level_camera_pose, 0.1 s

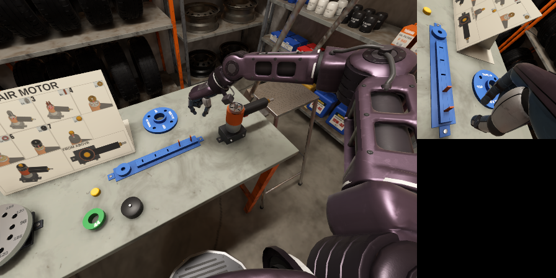R -30 417 433, -3 100 2, -97 -4 22, 9, tips 13 24 105, 13 55 105, 6 36 62, -8 34 55, -18 33 50. Base. Camera 581, 0 79 61, 100 0 0
R492604358497600502403496522009t500500500i500500500m500500500r500500500l500500500 B500500500

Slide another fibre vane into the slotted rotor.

R485611356497600501400497498009m499500499
